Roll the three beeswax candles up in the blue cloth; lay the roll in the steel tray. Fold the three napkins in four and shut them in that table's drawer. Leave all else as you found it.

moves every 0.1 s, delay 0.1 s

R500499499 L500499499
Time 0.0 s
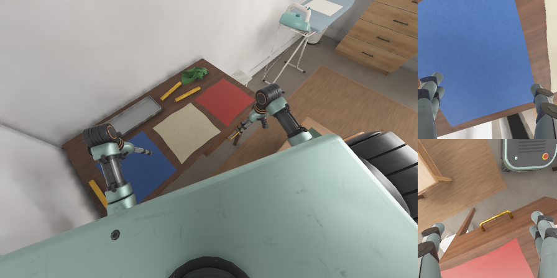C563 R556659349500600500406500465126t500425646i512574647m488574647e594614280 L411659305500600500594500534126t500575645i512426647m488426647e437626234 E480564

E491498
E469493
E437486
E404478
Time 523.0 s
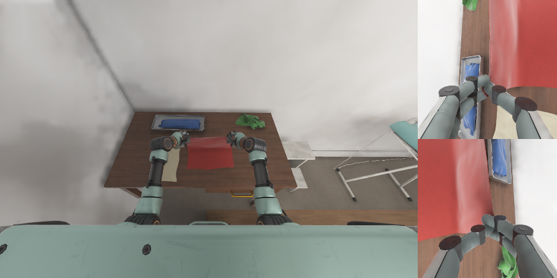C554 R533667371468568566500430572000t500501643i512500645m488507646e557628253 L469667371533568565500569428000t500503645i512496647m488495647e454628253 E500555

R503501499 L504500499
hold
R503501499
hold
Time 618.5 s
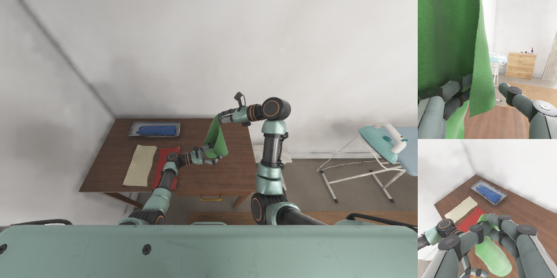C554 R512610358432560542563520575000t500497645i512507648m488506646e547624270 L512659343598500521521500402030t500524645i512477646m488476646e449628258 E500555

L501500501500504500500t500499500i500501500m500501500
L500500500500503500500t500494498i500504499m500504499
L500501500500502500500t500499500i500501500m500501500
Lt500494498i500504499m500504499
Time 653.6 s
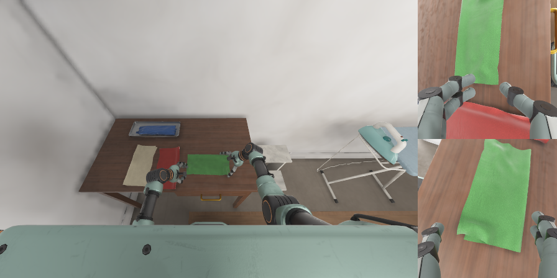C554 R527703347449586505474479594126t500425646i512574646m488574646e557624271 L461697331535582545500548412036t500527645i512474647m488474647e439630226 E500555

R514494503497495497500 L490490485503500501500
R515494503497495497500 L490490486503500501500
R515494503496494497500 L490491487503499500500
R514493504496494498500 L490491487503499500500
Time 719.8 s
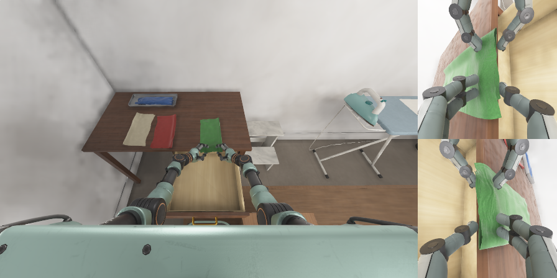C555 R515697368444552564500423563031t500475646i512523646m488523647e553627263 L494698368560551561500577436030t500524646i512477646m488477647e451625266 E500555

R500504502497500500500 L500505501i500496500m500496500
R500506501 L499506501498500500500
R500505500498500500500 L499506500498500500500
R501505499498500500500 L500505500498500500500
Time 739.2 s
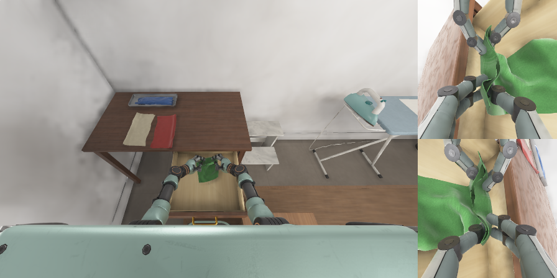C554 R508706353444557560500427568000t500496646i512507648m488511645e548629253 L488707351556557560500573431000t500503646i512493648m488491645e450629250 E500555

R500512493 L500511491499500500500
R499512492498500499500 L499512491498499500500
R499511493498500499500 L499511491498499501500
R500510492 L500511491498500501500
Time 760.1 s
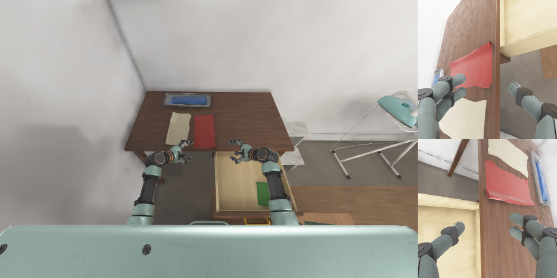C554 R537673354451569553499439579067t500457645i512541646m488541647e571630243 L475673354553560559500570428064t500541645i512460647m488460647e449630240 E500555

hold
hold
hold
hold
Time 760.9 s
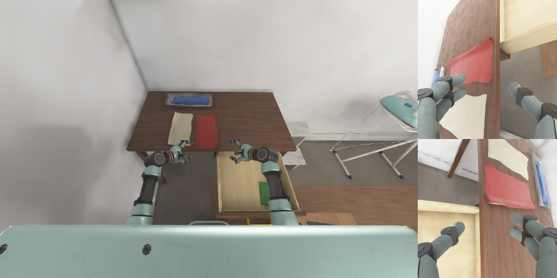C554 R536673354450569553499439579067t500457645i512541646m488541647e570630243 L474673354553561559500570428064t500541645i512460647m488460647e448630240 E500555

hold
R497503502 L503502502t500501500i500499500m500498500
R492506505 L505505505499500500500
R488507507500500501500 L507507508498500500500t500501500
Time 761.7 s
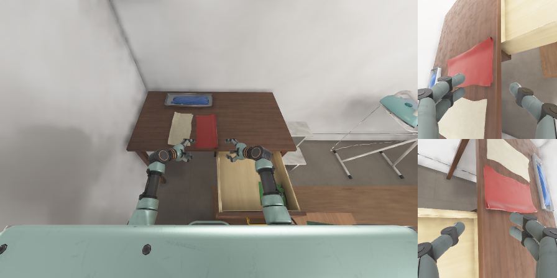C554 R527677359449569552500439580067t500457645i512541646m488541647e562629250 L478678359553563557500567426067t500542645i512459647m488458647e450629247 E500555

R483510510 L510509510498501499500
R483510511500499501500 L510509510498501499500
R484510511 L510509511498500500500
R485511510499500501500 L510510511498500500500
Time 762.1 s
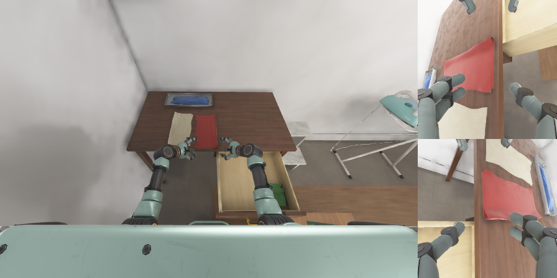C554 R520681364448568551500440580067t500457645i512541646m488541647e557628256 L482682364554564555500565424067t500542645i512459647m488458647e453628254 E500555

R485511509499500501500 L510510510498500500500
R487511509 L509510509498500500500
R488511508500499501500 L507510508498500500500
R490510507 L506510507497501500500
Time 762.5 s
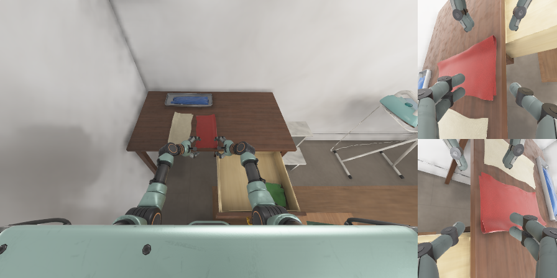C555 R514685368447568551500440580067t500457645i512541646m488541647e554625263 L485686368555565553501563422067t500542645i512459647m488458647e454626261 E500555

R493510506499499501500 L506509506497501500500
R496510504 L505508504498500500500
R498510503 L503508502498500499500
R499509502500500501500 L502509501
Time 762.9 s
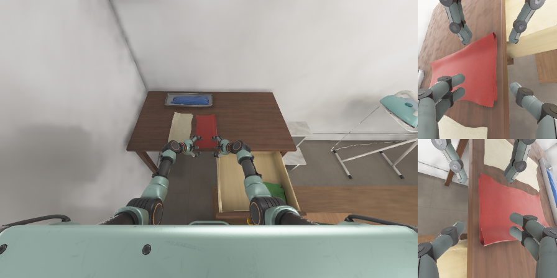C555 R510690371446568549499441581067t500457645i512541646m488541647e553623268 L487690371555567550500560420067t500542645i512459647m488458647e454624267 E500555

R500509501 L501508501
R502509501 L501509500
R502510500 L501509500
R502510500 L501508500
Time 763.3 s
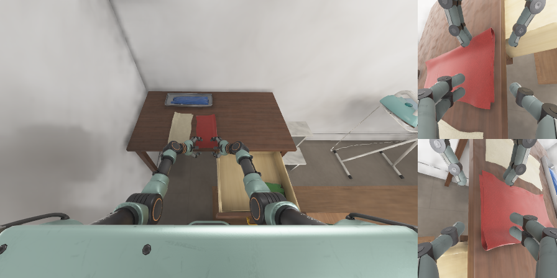C555 R510693372445568549500441581067t500457645i512541646m488541647e554622271 L487693372556567549501559419067t500542645i512459647m488458647e453623270 E500555

R502509500 L501508500
R502509500 L501508500
R501509500 L501507500
R501507500 L501506499
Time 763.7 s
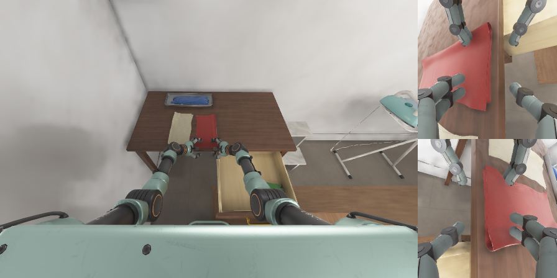C555 R510697372445568549500441581067t500457645i512541646m488541647e554621273 L487697373556567549501559419067t500542645i512459647m488458647e453622273 E500555

R501505500 L502505499
R501504499 L501503499
hold
hold
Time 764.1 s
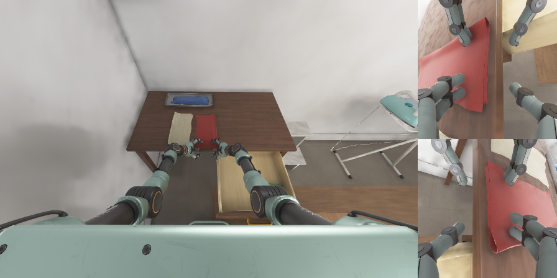C555 R510699372445568549500441581067t500457645i512541646m488541647e554620275 L487699373556567549501559419067t500542645i512459647m488458647e453621274 E500555

hold
hold
L502499498
R502501499 L503499497
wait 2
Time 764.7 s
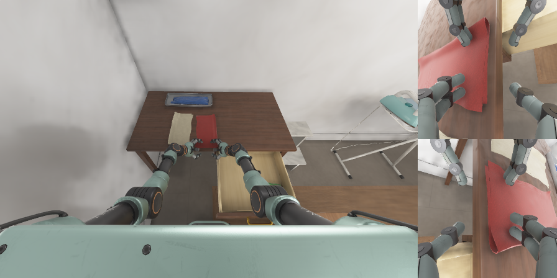C555 R510699372445568549500441581067t500457645i512541646m488541647e554620275 L487699372556567549501559419067t500542645i512459647m488458647e453621273 E500555

L501499499
hold
R501502499
R501503499 L501502498
R501504499 L502503498
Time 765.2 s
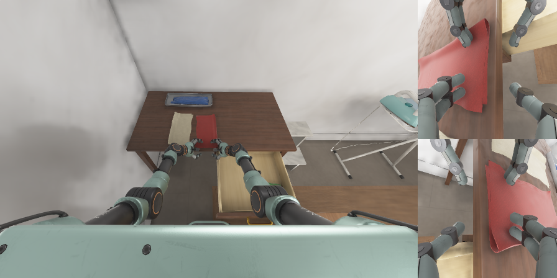C555 R510699372445568549500441581067t500457645i512541646m488541647e554620275 L487699372556567549501559419067t500542645i512459647m488458647e453621274 E500555

R501505499 L502503499
R501505500 L502503499
R500504499 L502503498
hold
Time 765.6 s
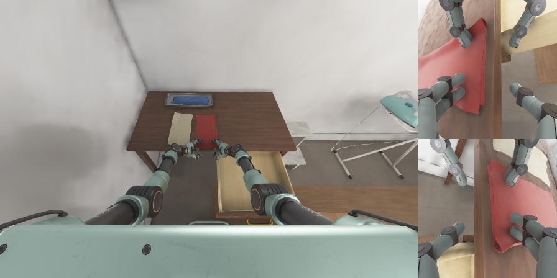C554 R510700372445567550500441581068t500457645i512541646m488543646e554620276 L488700373556566550501559420067t500542645i512459647m488457646e453621275 E500555

L502502498m500501500
R501503499m500497500
hold
R501503499 Lm500503500
Rm500496500 L502502498
R500503499
Rm500495500 Lm500504501
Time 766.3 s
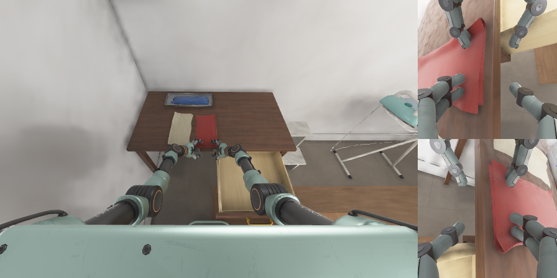C554 R509700372445567550500441580068t500457645i512541646m488544646e554619277 L488700373556566550501560420068t500542645i512459647m488456646e453621275 E500555

hold
R501504499m500494501 Lm500505501
hold
Lm500505500
Rm500493500 Lm500506500
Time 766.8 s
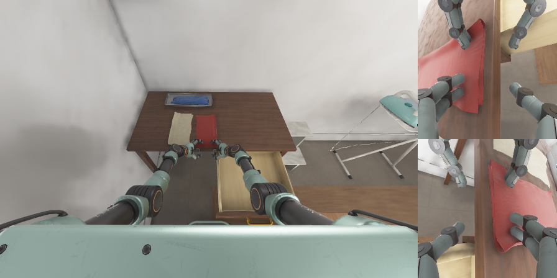C554 R509700373445567550500440580068t500457645i512541646m488543647e554619277 L488700373556566550501560420067t500542645i512459647m488457647e453621275 E500555

Rm500493500
R501503499t500501500m500497500 Lt500499500i500501500m500503500
Rt500505500i500496500m500496500 Lt500495500i500504500m500504500
R502504498499499500500t500503500i500497500 L501502498499500501500t500497500i500503500
R502503497500499500500t500503500i500496500m500495500 L501501497t500497500i500503500m500505500
R501503497501500500500t500500501i500499500m500499500 L501501496501500500500t500497500i500504500
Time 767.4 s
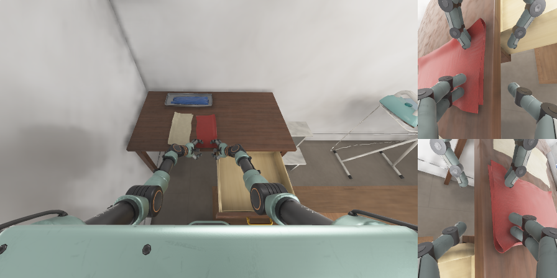C554 R510700373445567550499440580064t500460645i512539646m488543647e554620276 L488700373555567550500560420063t500539645i512461647m488457647e453621275 E500555

R501502496502500500500t500505500i500497500m500496500 L502501495502500500500t500499500i500501500m500501500
R501502496502500500500t500503500i500497500m500499500 L501501495502500500500t500496500i500503500m500504500
R501501496502500500500t500505500i500495500m500499500 L502500495502501500500i500503500m500503500
R501501497502500500500t500504500m500495500 L501500496502500500500t500495500i500505500m500512500
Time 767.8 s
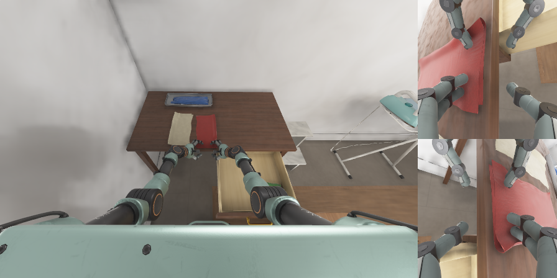C554 R510700371445566552499438578059t500464645i512536647m488543647e554621273 L488700371555565552500562422059t500536646i512464647m488457647e454622272 E500555

R501500498503500500500t500503500m500497500 L501499497502500500500t500496500i500505500m500512500
R501500497503500500500t500505500i500495500m500489500 L502499496503500500500i500503500m500502500
R502501497503500500500i500495500m500488500 L501500495503500500500t500491498i500507499m500505499
R502501497503500500500i500498500m500498500 L501500496503500500500t500495500i500505500m500508500
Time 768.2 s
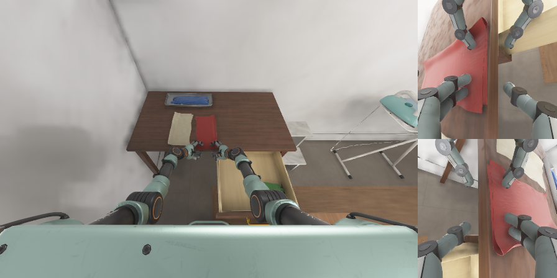C554 R509700370445563555499434575047t500469646i512531647m488536647e554622271 L488700370556562555500566425048t500531645i512469647m488462647e454624269 E500555

R501501496503500500500t500509498i500493499m500495499 L501499497503500501500t500499500i500501500
R501501497503500501500t500505500i500495500m500493500 L502500496503500501500t500497500i500503500m500503500
R501501498503500501500i500495500m500489500 L502500496502500500500t500498500i500503500m500503499
R502501497503500500500t500502500i500498500m500498500 L501500497503500500500t500496500i500505500m500510499
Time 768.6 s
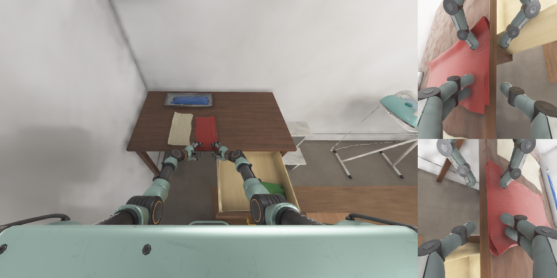C554 R510699369445561557499431572037t500475645i512526646m488532647e554623268 L488700369555561557500569427040t500527645i512473646m488466647e454624267 E500555

R501501497503500500500t500508498i500494499m500494499 L501499497503500500500t500496501i500505500m500512500
R501502497503500500500t500504500i500495500m500492499 L501499496503500500500t500498500i500502500m500502500
R501501497503500500500m500489500 L501500496503500500500t500492498i500506499m500505499
R501501497503500500500t500500501i500499500m500497499 L501500496503500500500t500495500i500505500m500507499
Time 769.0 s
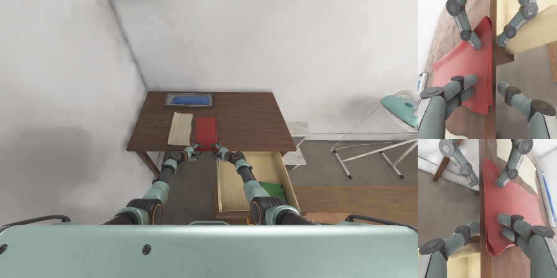C554 R510699368445558560499427569027t500480645i512521646m488527647e554624266 L488699368555557560500573431030t500522645i512478646m488471647e454625264 E500555

R501501497503500500500t500507498i500495499m500494498 L501499497503500500500m500512500
R501501497503500500500t500504500i500496500m500494499 L501499497503500500500t500498501i500504501m500512500
R501501498503500501500t500503501m500490501 L502500496503500500500t500499500i500501500m500505499
R501501498504500501500t500502502i500497501m500490501 L502500496503500500500t500494499i500504499m500505498
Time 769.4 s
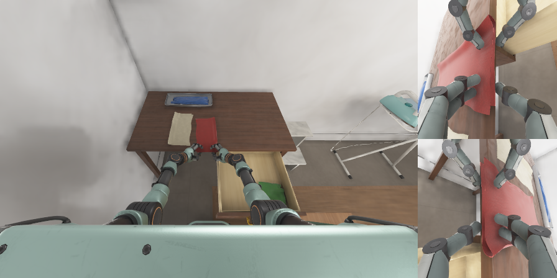C554 R509699368445555563499424566019t500484644i512517646m488523646e554625264 L488698368555554563500576435021t500518645i512483647m488477648e454626262 E500555

R502501497504500500500t500503501i500496501m500495500 L502500496503500500500t500497500i500504500m500503499
R501501497503500500500t500505500i500496500m500499499 L501499497504500500500t500498500i500502500m500504499
R501501497503500500500t500502500m500496499 L501499497504500500500t500495498i500505499m500508498
R501501498503500500500t500505498i500497499m500493498 L501499497503500500500t500496500i500505500m500505500
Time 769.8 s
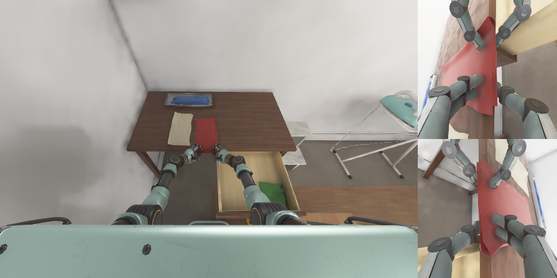C554 R510698367445552566499421561012t500487646i512513647m488520647e554626262 L488698367555551566500579439014t500514645i512486646m488480647e454627260 E500555

R501500498503500500500t500504500i500497500m500496500 L501498498503500500500m500504500
R501500498t500505500i500495500m500494500 L501498498t500498502i500503501m500504501
R501500498501500500500m500495500 L502499498t500497501i500504500m500505500
R501501499t500505500i500495500m500494499 Lt500496500i500505500m500505500
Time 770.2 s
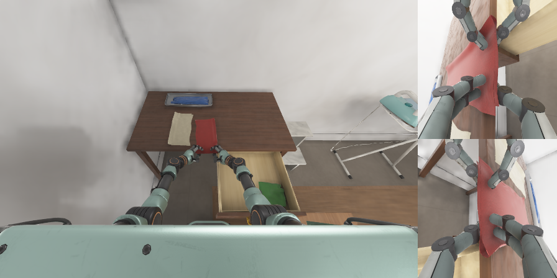C554 R510697366445549567499419559003t500492645i512510647m488515647e553626260 L488697366555549568500581441006t500510646i512490647m488484647e454627259 E500555

Rt500505500i500495500m500493499 L502501498t500495500i500505500m500506500
R501503499t500505500i500495500 Lt500495500i500505500m500507499
R500504499t500505499i500493499m500496499 Lt500494499i500506499m500505499
Rt500502499i500492499m500498499 Lt500496498i500504498
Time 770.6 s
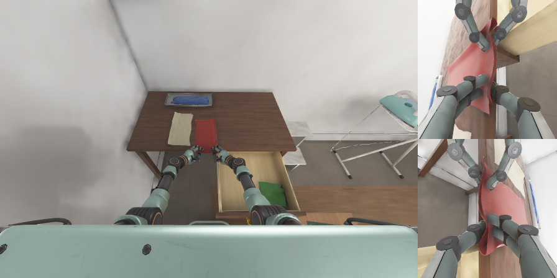C554 R509697367445549568499419558000t500494647i512507648m488514648e553626261 L488697367555548568501581442001t500507647i512492648m488486648e454627259 E500555

Rt500509496i500492497m500491497 L502503499t500490495i500509496m500510496
R501503500t500515492i500488494m500486495 Lt500484492i500514494m500515494
Rt500520489i500485492m500482493 Lt500481490i500516492m500517493
hold
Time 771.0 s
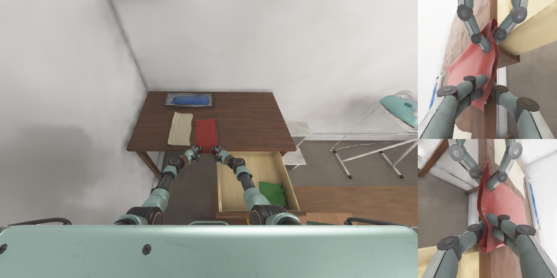C554 R509697367445549568499419558000t500495646i512507648m488513648e553626261 L488697367555548568500581442000t500507646i512492648m488486647e454627260 E500555

Rt500518490 Li500516493
hold
hold
R501503497 L501502497
L501501496
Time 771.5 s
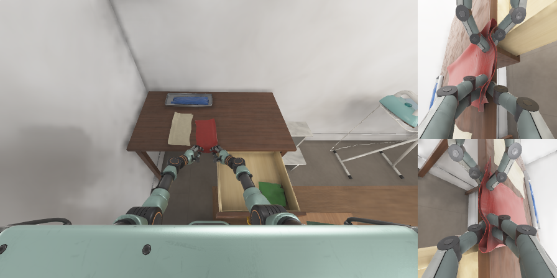C554 R509697367445549568499418558000t500495646i512507648m488512647e553626261 L488697367555548568500581442000t500506646i512493647m488487647e454627259 E500555

R501502496 L501501495
R501501496500500501500 L501499495
R502498496 L501496496
R502494497500499502500 L502493496500500500500
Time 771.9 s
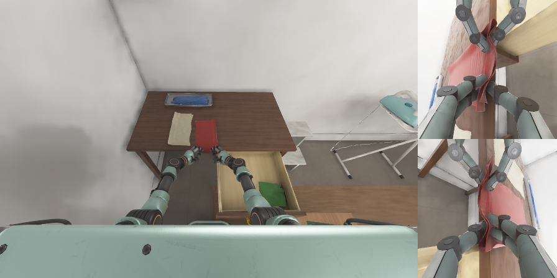C554 R509696365445548568499418558000t500495646i512507648m488511647e553627258 L488696365555549568500581441000t500506646i512492648m488488647e454627257 E500555

R502491497500498502500 L502489497
R503488497501498502500m500487494 L502487497500501500500
R503486496502498502500 L502485497501502499500
R502486496502498503500 L502484495502503498500
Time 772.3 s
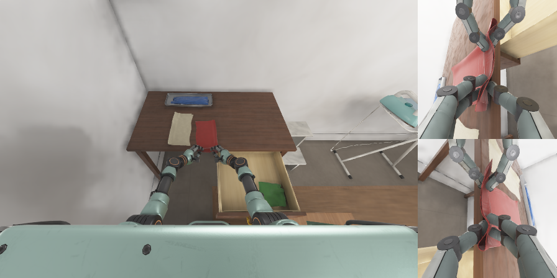C554 R510690364441546567500418557000t500495646i512507648m488509646e554628254 L489691364557548567500581442000t500506646i512492648m488488647e455628253 E500555

R502484496502497503500 L501483495503504498500
R502483496501497502500 L502482496502503498500
R502483496501497501500 L502481495502503498500
R502482496502498502500 L502481495502503498500
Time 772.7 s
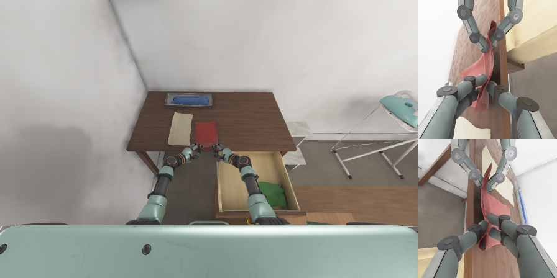C554 R510681362437543565500416555000t500495646i512507648m488509646e555628251 L489681362562543566500584445000t500506646i512492648m488488647e454629249 E500555

R501484496502498502500 L502482496501503498500
R501485496501498502500 L502484496501502499500
R502487497501498501500 L502486496502502499500
R502490497501499501500 L502489497
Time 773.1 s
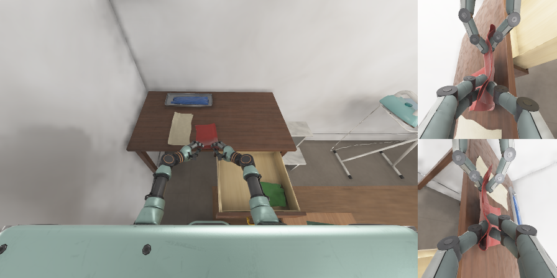C554 R510675361435541564500416554000t500495646i512507648m488508646e555629248 L489675361564541564500584446000t500506646i512492648m488488647e453629247 E500555

L502495498500501499500
R501500499
hold
hold
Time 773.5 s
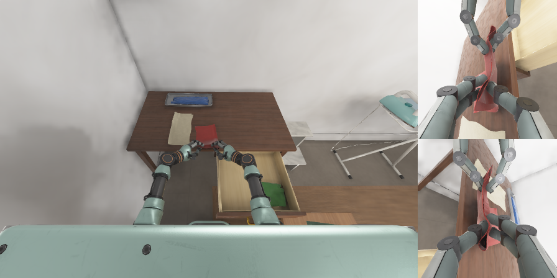C554 R510674361434540564500415553000t500495646i512507648m488508646e556629247 L489674361565540564500584446000t500506646i512492648m488488647e453629246 E500555

hold
hold
R501498499 L501497498
R501492499e490489501 L501491498e489492500
R501485499e490480502 L502484499e489482501
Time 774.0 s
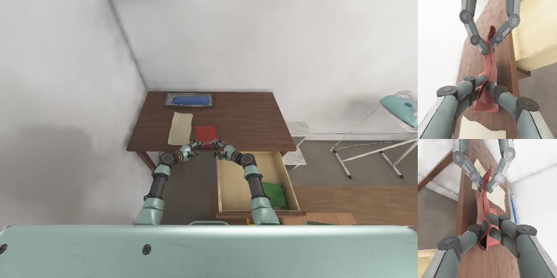C555 R510673361434540564500415553000t500495646i512507648m488508646e555630247 L489673360565540564500584446000t500506646i512492648m488488647e453631246 E500555

R502479499e490476501 L502478499e489479501
R502477499e489478500 L502475499e489480500
R501477499e489478500 L502476499e489480500
R501480499e489478501 L502479499e489480501
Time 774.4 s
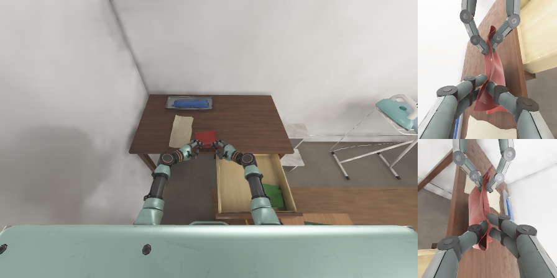C554 R510672361434540564500415553000t500495646i512507648m488508646e556630247 L489672361565540564500584446000t500506646i512492648m488488647e454631246 E500555

R501482499e489478501 L501481499e488481501
R501481499e489478501 L501480499e488480501
R502481499e489478501 L502480499e488480501
R502485499e490478502 L502484498e488481502
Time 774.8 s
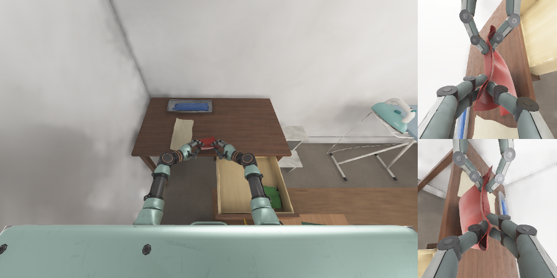C554 R511672361434540564500415553000t500495646i512507648m488508646e556629246 L489672361565540564500584446000t500506646i512492648m488488647e454629246 E500555

R502492499e490482503 L502491498e488484502
hold
hold
L501500500
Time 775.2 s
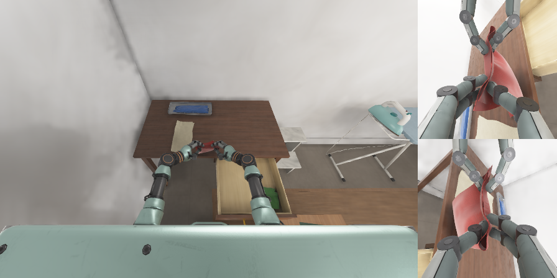C554 R511674361434540564500415553000t500495646i512507648m488508646e556629247 L490674360565541564500584446000t500506646i512492648m488488647e454629246 E500555

hold
hold
R501497497500499500500 L502496496
R502493495501499501500 L503492494501501500500
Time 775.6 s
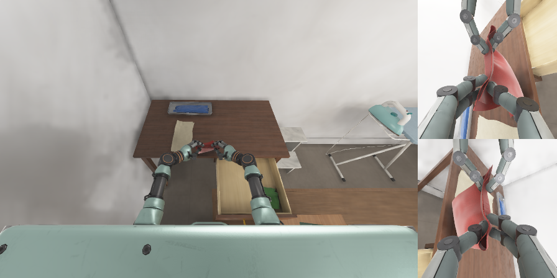C554 R511673360434540564500415553000t500495646i512507648m488508646e556629246 L490673360565540564500584446000t500506646i512492648m488488647e454629246 E500555

R503490493501499501500 L503489493
R503489493500498501500 L503487493501502499500
R503488493500498501500 L504487493
R504488493501498501500 L504487493500502499500
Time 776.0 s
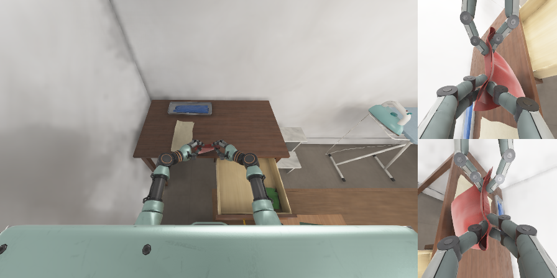C554 R511668358432539562500415553000t500495646i512507648m488508646e557629244 L490668358567539563500585448000t500506646i512492648m488488647e454630243 E500555

R504487492501498501500 L504486492500502499500
R503487492501498502500 L503487492501502499500
R503488492501498502500 L504488491501502499500
R503490491500498501500 L504488492501502499500
